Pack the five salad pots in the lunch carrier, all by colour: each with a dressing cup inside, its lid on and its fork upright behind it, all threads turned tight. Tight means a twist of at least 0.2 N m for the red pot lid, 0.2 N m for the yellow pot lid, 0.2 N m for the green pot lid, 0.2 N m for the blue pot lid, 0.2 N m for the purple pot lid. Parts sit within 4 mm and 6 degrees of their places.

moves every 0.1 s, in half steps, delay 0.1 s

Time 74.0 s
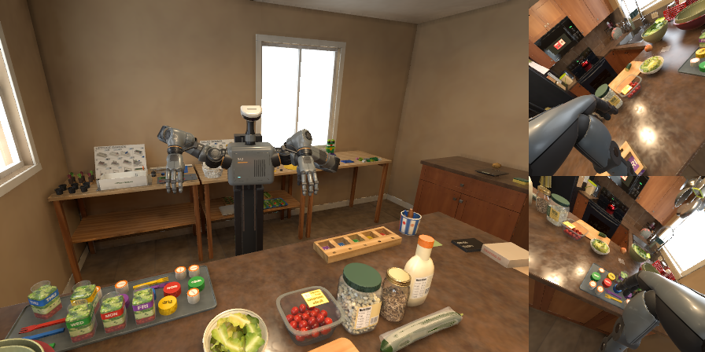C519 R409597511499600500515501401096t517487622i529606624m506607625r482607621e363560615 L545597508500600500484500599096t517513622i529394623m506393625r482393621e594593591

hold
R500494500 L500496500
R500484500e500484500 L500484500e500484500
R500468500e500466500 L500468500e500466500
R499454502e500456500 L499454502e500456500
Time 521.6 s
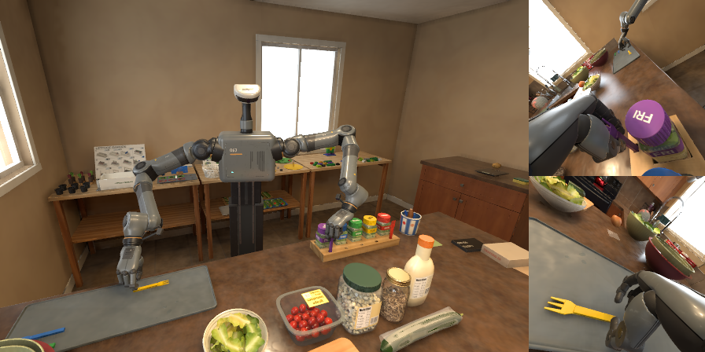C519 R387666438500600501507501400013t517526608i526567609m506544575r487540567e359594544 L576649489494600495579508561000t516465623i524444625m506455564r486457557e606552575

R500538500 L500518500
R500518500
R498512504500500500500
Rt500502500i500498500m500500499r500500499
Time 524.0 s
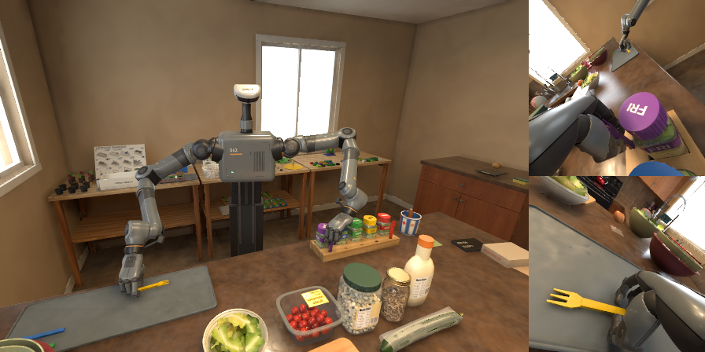C519 R388673437500600500508500400005t518531606i525561608m506544572r487541564e361599544 L577653489494600495579508561001t516466624i524443625m506455564r486457557e607555574

Ri500499500m500500497r500500497 Lt500502500i500498500
Rt500501500m500500497 Lt501506500i501494500m500500502r500501501
Rt500501500i500498500m500500497r500501498 Lt501510500i501489500m500501505r500501505
Rt500502500 Lt500510500i501488500m500502507r500501505
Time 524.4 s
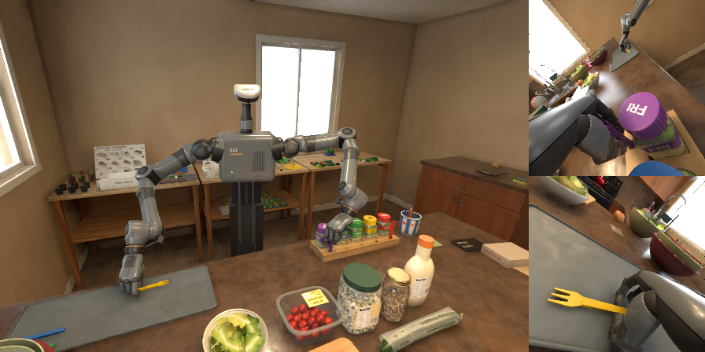C519 R388673438500600500508500400002t518533606i525560607m506544567r487541560e361599544 L577653489494600495579508561008t516471624i525438625m506455565r487458557e607555574

Ri500498500m500501498r500501499 Lt500507500m500501507r500501505
Rt500502500r500501499 Lm500500506r500501505
Ri500498500 Lr500501505
Rt500502500
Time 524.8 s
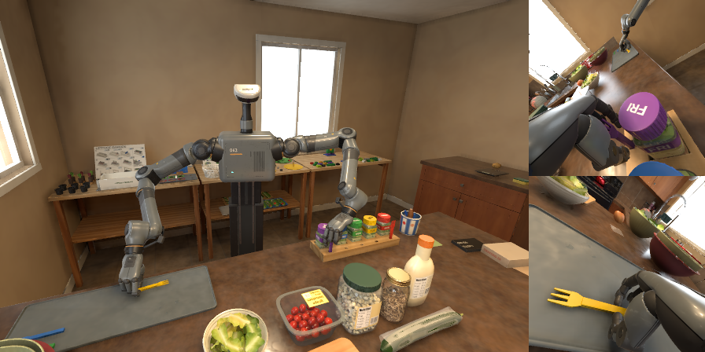C519 R388673437500600500508500400002t518534606i525559608m506545565r487542558e361599544 L577653489494600495579508561020t517479624i526428625m506456573r487459564e607555574

Ri500498500 Lm500500501
Rt500503500 L498498499
L500486500
R497502501 L500468500
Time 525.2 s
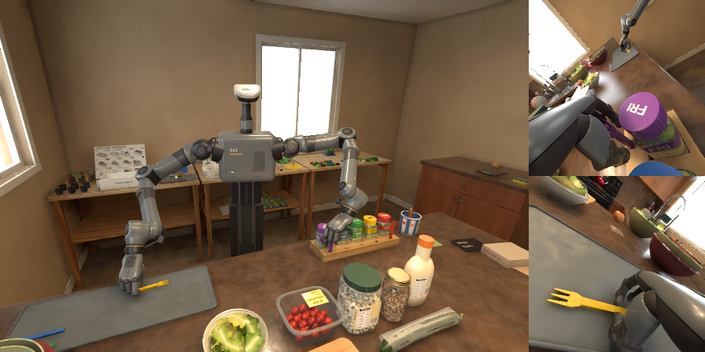C519 R388673437500600500508500400001t517534606i525558608m506545565r487542558e361599544 L577653489494600495579508561021t517480624i526428625m506456575r487460567e607554575

R497496501i500497499 L500446500
R499486502 L496428498
R504462502501500498500 L491416490501498498500
R512440503502498494500 L480418479501494498500
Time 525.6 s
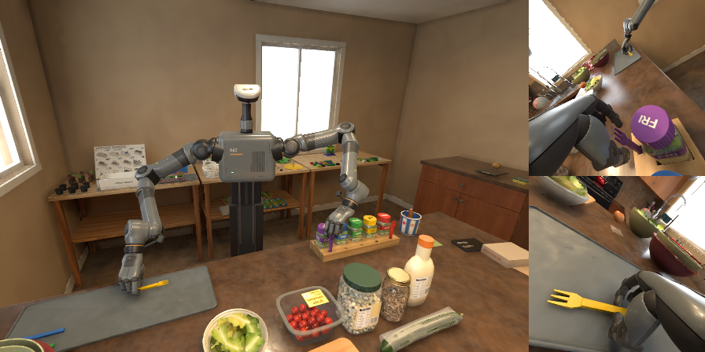C519 R388671438500600500508500400001t517534607i525558608m506545565r487542558e360596544 L576640489494600494579508561021t517480624i526428625m506456575r487460567e604544577

R536430502506496481500 L456432454501488498500
R566434501510494465500 L432450433503482499500
R593442499515494452500 L406460423503476499500
R612450500520494446500 L388462424503472499500
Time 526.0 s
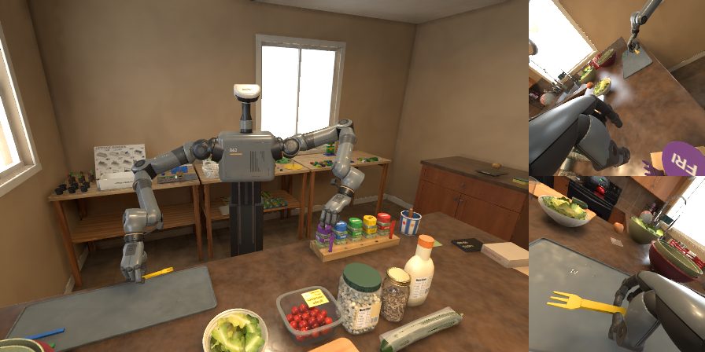C519 R395659438514599504510503401001t517534607i525558608m506545565r487542558e358590543 L568628480496600495574506567021t517480624i526428625m506456575r487460567e605546576

R618452503524500436500 L377462430501470498500e508586423
R620452503526510431500 L372462437501468498500e497590406
R619454505526522426500 L371460441501466498500
R620456508525532424500e519546508 L373462440501466498500
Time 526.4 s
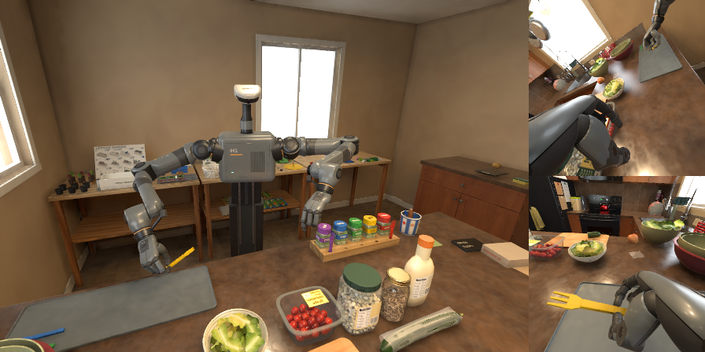C519 R425646440560577520511516402001t517534607i525558608m506545565r487542558e362596538 L540618463499600498555503583021t517480624i526428625m506456575r487460567e605569554

R619462510522542425500 L374462438501468498500
R617464511518548430500 L375464440503470499500
R607472513511546442500e548594548 L392470452502476501500
R593478514504542454500e585628561 L414476463500482500500
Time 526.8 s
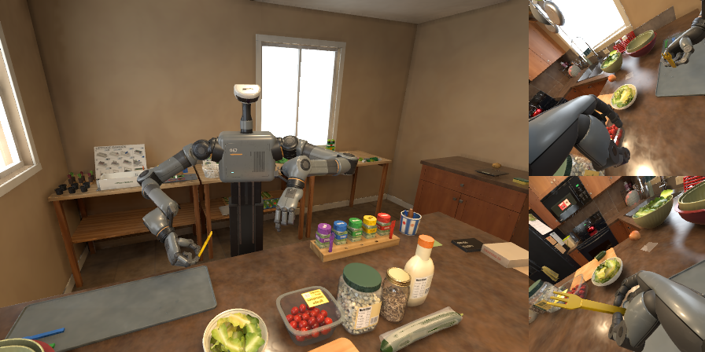C519 R451637441594534503493530405001t517534607i525558608m506545565r487542558e368610545 L514610449500600499535501594021t517480624i526428625m506456575r487460567e591579527

R588482512501542460500e623638570 L429482469500486500500
R590490513500544468500e656628572 L442494474500488500500
R592500512498544473500e685606576 L456510480500490500500
R593504510496544479500e705574575 L466522484500490500500
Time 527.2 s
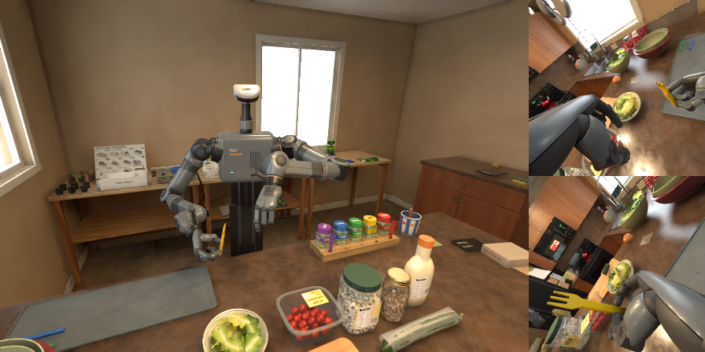C519 R468633443597510478475535410001t517534607i525558608m506545565r487542558e388631556 L501607443500600500526500597021t517480624i526428625m506456575r487460567e581579517

R589502508498538488500e690536563 L479540489500494500500
R579500508500530496500e659510545 L489556495
R548502504500518500500e593498525 L496542498
R516502502500506500500e533498509 L498516499
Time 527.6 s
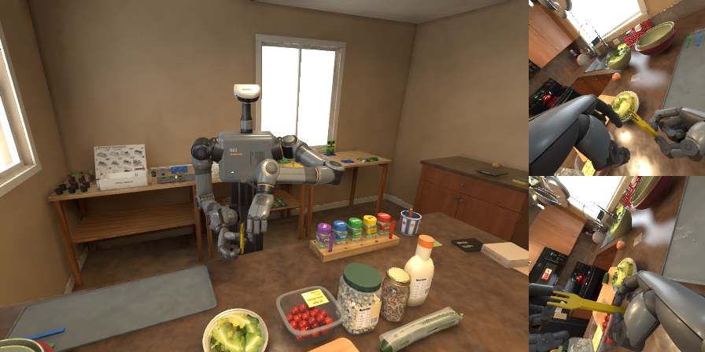C519 R487633445587500451454537419001t517534607i525558608m506545565r487542558e430641571 L496617440500600501521499598021t517480624i526428625m506456575r487460567e576584514

R498502499 L498502499
hold
hold
hold
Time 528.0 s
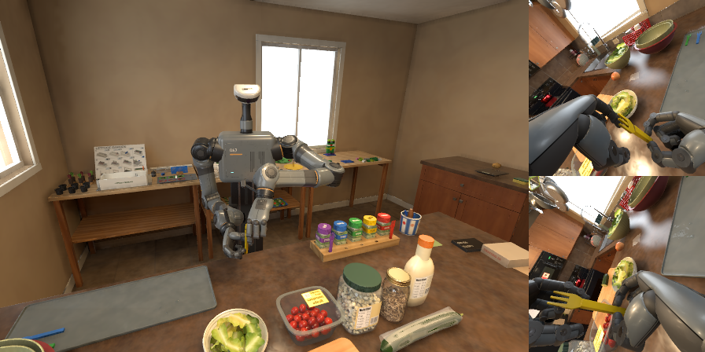C519 R487633444586500450453537420001t517534607i525558608m506545565r487542558e430640571 L496618440501600500521500598021t517480624i526428625m506456575r487460567e576584514

L504498502
hold
hold
L499500502
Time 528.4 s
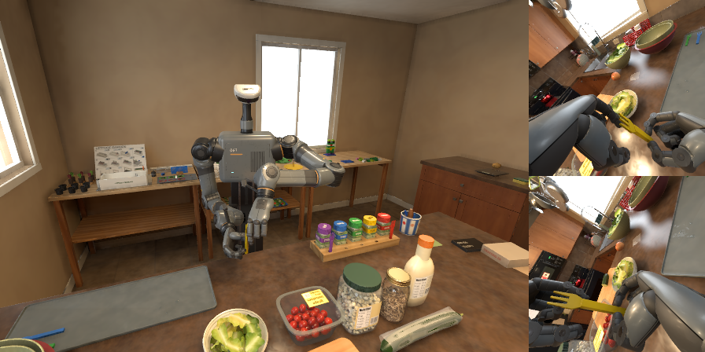C519 R488633444586500450453537420001t517534607i525558608m506545565r487542558e430640571 L496618440500600500521500598021t517480624i526428625m506456575r487460567e576584514

hold
hold
Rt502504499i500496498e487502495
Rm500500499r500500499e465502486
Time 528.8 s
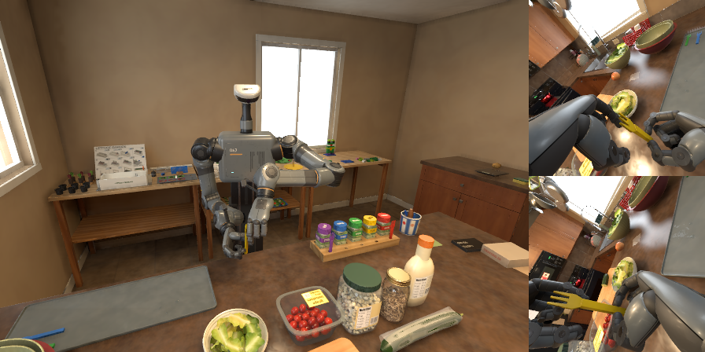C519 R487633444586500450453537420001t517534607i525558608m506545565r487542558e430640571 L496618441500600500521500598021t517480624i526428625m506456575r487460567e576584514

Re448502479
Ri500495498e442500474
Re439498469
Re438496466
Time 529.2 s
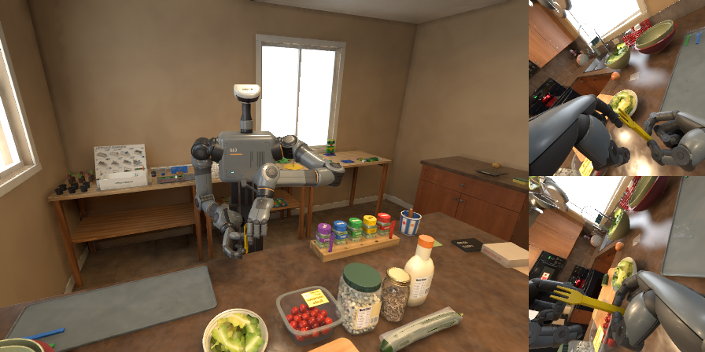C519 R487633444586500449453537420001t518535607i525558608m506545564r487542557e421641567 L496618441500600500521500598021t517480624i526428625m506456575r487460567e576584514

R508502497497504497500e476498479 Lt500494500i499506500
R525504486492510493500
R538506481493512491500 Lt500494500i499507500
R542504482496508494500e580500505 Lt500495500i499507500
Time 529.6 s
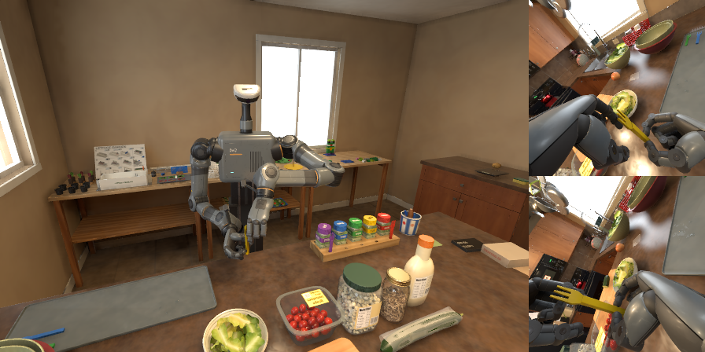C519 R489633443585497447451536421001t518534607i525558609m506545564r487542557e418641563 L496618440501600500521500598015t517476624i525432625m506456575r487460567e576584514

R529500486e533498488 Lt500496500i499507500
R512500492 L498500499t500495500i499507500
Lt500495500i500504500
Lt500495500i500501499
